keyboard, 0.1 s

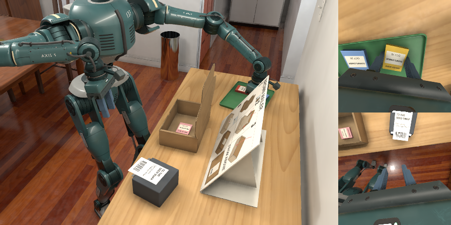R -191 575 810, 17 98 -5, -22 -1 -98, 39. L 411 815 1201, 0 100 0, -78 0 -62, 53. Base. Camera 831, 1 59 81, 100 -1 0

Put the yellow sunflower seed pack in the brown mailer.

L> r12 x10
